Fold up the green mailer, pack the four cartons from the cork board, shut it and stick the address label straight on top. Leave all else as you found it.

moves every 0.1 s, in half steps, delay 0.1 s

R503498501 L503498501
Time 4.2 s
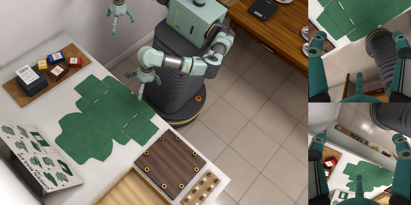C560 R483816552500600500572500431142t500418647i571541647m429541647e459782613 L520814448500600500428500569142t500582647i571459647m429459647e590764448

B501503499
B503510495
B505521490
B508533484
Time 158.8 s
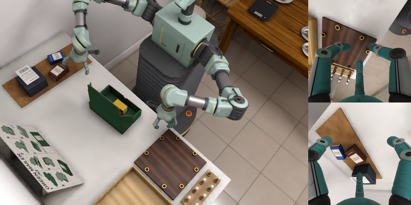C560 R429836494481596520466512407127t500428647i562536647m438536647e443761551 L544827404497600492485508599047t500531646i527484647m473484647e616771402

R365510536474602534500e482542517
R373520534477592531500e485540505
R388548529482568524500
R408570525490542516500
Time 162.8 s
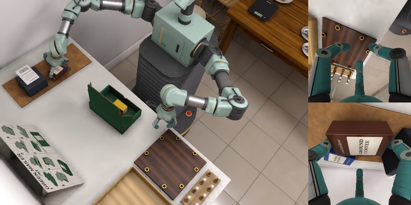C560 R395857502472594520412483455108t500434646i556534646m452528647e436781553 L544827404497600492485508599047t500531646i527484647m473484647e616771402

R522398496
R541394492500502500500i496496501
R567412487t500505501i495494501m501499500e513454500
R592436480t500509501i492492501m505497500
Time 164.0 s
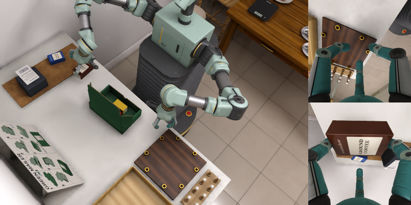C560 R436836492472594521411483458108t500434646i556533646m453527647e444759547 L544827404497600492485508599047t500531646i527484647m473484647e616771402

R635496469499504498500t500504500e539468423
R635498469499504498500i496496500m498501499e544470418
R629498465t500503500e547474417
R618498459499504498500t500504501i495495501m500500499e552480412
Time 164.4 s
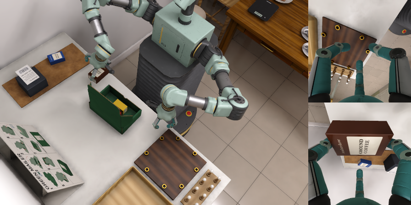C560 R457836486473594521410483460110t500434646i556533646m451529647e450753536 L544827404497600492485508599047t500531646i527484647m473484647e616771402

R582500440i496495501m500500501
R545502420m500500501
R508506402500502500500
R485510390t500508501i492492501m504497500
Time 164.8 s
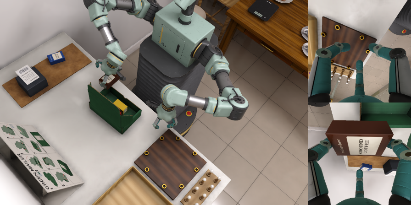C560 R470837477473594522409483462110t500433647i556533646m450529647e458750523 L545827404497600492485508599047t500531646i527484647m473484647e616771402

R478514389t500512501i487489501m509495500
R476516396t500513500i486488500m510494499
R484510428t500510501i489489501m504498500
R492504459t500507500i493489500m498501500
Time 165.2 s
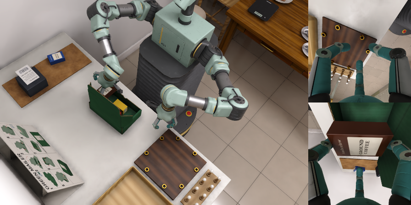C560 R467839459474594523409483462101t500436647i554534646m459524647e463756510 L544827404497600492485507599047t500531646i527484647m473484647e616771402

Rt500505500i496490500m495503500
Rt500504500i496492500m494503500
Ri496494501m495503500
Rt500504501m496502500
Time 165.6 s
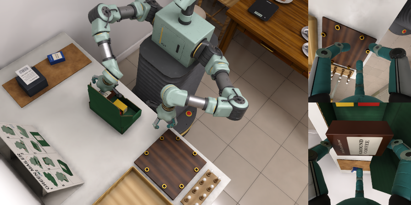C560 R466840456473594522409483462107t500434646i556533646m454526647e465759507 L544827404497600492485508599047t500531646i527484647m473484647e616771402

Ri496495501m497502500
Rt500503501
R500498504i496496500
R498498505m499501500
Rt500505500i495494501m501499500
Rt500508500i494493501m503498500
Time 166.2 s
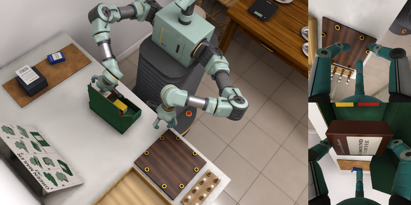C560 R466840456473594522409483462110t500433647i556533646m450529647e465759507 L544827404497600492485507599047t500531646i527484647m473484647e616771402

Rt500509501i492492501m505497500
Rt500507501
Rt500505501i493492501m501500500
Rt500504500i495493501m498501500
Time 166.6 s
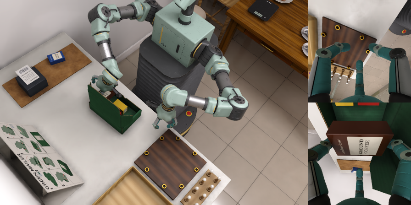C560 R466840456473594522409483462106t500435647i555534646m454526647e465759507 L544827404497600492485507599047t500531646i527484647m473484647e616771402

R502508504t500504500i496494501m496502500
R501532502t500504500
R503556501499498498500t500503501i496495501m497502500
R501572502e484558483
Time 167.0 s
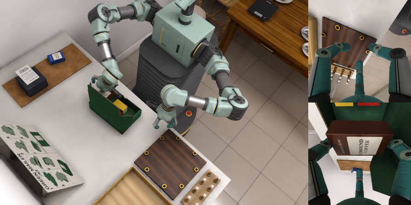C560 R466841456473594522409483462109t500434646i556533646m452528647e464760507 L545827404497600492485507599047t500531646i527484647m473484647e616771402

R501576502e484562483
R502576504t500506500i495494500m502499500
R502568504t500510501i491492501m506497500
R503560503t500511501i489491501m507496500
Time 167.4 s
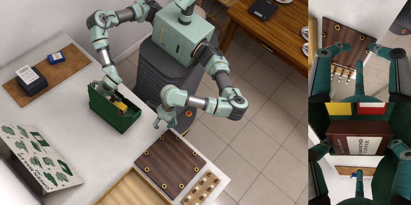C560 R466853456474594522409484461110t500433647i556533646m450529647e462768504 L544827404497600492485507599047t500531646i527484647m473484647e616771402

R503544501t500505501i495495501m502499500
Rt500499500i501499500m496502500
Rt500497500i502500500m493504500
Rt500496500i503500500m493504500
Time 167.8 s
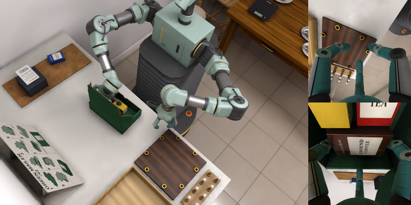C560 R466861456474594522409483461107t500434647i555535646m454527647e462773502 L544827404497600492485507599047t500531646i527484647m473484647e616771402

R500498504t500496500i504501500m494503500
Rt500495500i506502500m490505500
Rt500498500i503501500m492505500
Rt500501500
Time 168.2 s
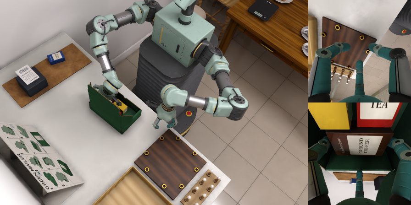C560 R466862456474594521409483461120t500429647i560536647m445531647e461774502 L545827404497600492485508599047t500531646i527484647m473484647e616771402

Ri499499500
hold
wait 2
R501480502
R501460502
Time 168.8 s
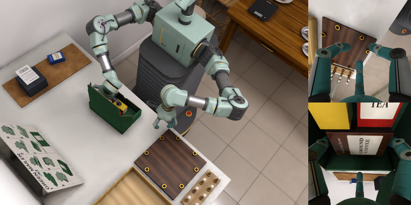C560 R466862456474594521409484461124t500430647i561535647m440535647e461774503 L544827404497600492485507599047t500531646i527484647m473484647e616771402

R501434502
R501418506t500504500i496497500m502499499
R502406519t500505500m503498499
R503402536499498498500i496497500m503498500
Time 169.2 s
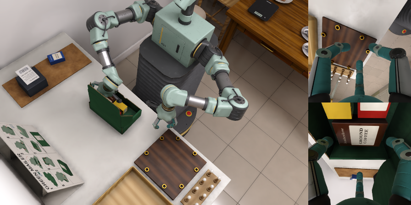C560 R466853456474594521409483461120t500432647i559534646m441534647e462768504 L544827404497600492485507599047t500531646i527484647m473484647e616771402

R507412567498494496500t500503500m502498500
R509428595497492493500t500499500m501499500
R496448612493488490500t500502501i494497501m506496501e444462614
R479462611491484489500t500501500i499500500m501500500e433486628
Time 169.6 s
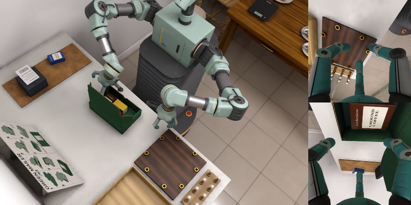C560 R467840466475595519410485459114t500434647i556532646m444532647e460757513 L545827404497600492485507599047t500531646i527484647m473484647e616771402

R448474603487478486500t500503500i496498500m504498500
R423484591486474484500t500501500i502501500m498501500
R402492583484470483500i502501500m498501500
R388498578481468482500t500499500
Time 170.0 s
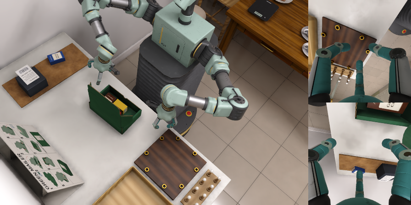C560 R460836481481598510415488449109t500436647i554531647m446531647e449756535 L544827404497600492485507599047t500531646i527484647m473484647e616772402

R383500576481468482500
R380500575481468482500
R378500574481468482500
R378500574479466483500
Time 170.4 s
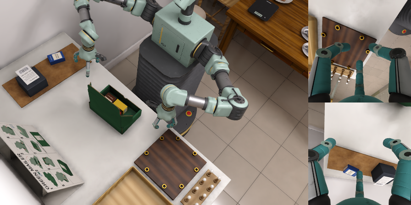C560 R442836492490599497423491436111t500436647i555532647m445532647e440767560 L544827404497600492485508599047t500531646i527484647m473484647e616772402

R377502572479466483500
R380502573479466483500
R380504570481468482500
R382510570482470484500
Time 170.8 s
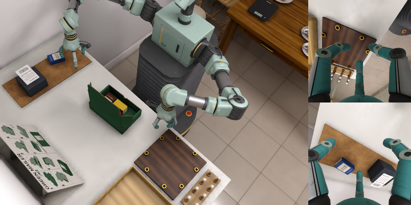C560 R423837502502599485435490425111t500436647i555532647m445532647e438779578 L544827404497600492485508599047t500531646i527484647m473484647e616772402

R391526565483474488500
R398546560488480492500
R409568555
R419578548
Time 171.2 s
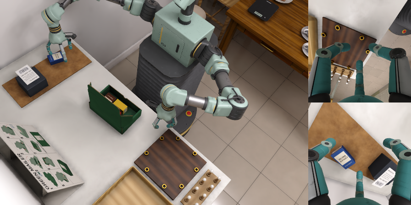C560 R406841512511597478445488418111t500436647i555532647m445532647e437786584 L544827404497600492485508599047t500531646i527484647m473484647e616772402

R445562534
R472536520
hold
R499502503500500500500
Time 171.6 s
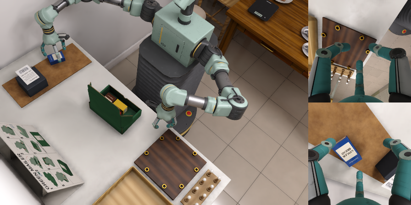C560 R397851517512597477446487417111t500436647i555532647m445532647e437792583 L544827404497600492485508599047t500531646i527484647m473484647e616772402

R503498501
hold
hold
hold
R503496501
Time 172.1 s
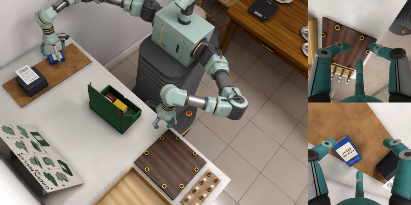C560 R397851517512597477446488417111t500436647i555532647m445532647e437792583 L544827404497600492485508599047t500531646i527484647m473484647e616772402

R504494500
hold
hold
R504496498
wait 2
R503530501
R501562502
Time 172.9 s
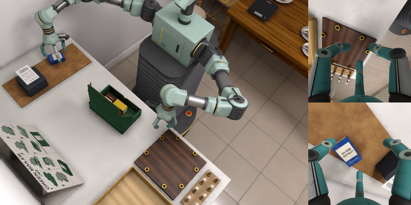C560 R397851517512597477446488417111t500436647i555532647m445532647e437792583 L544827404497600492485508599047t500531646i527484647m473484647e616772402

R501578502
R501570502t500506500i497498500m503499500
R503544501i491495500m509495500
hold
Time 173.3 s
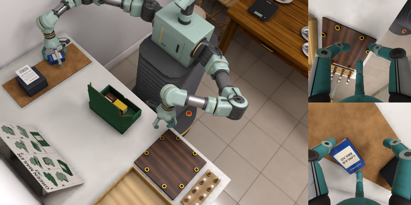C560 R397861517513597478446488417110t500437647i554531647m445532647e436796582 L544827404497600492485508599047t500531646i527484647m473484647e616772402

Ri496498500m499500500
Rt500499500m501499500
Rt500502500i495497500m506495500
Rt500506500i491494500m512492500
